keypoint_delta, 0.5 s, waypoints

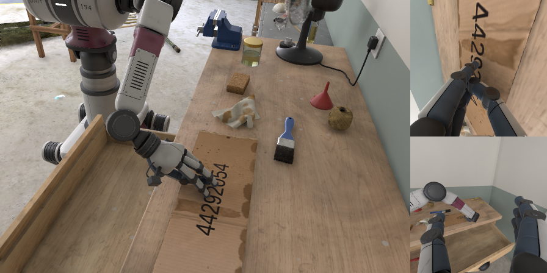R -434 163 770, 80 7 -60, -58 -16 -80, 126, tips 0 -75 145, 23 74 147, 0 74 147, -23 74 147. L 25 585 544, 77 62 -15, -60 79 12, 0, tips 0 -24 137, 23 -9 155, 0 -32 156, -23 -9 155. Camera 1486, 4 62 78, 100 -6 0

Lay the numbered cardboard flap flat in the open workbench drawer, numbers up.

R500500500 L500509500t500493494i500499500m500510499r500499500
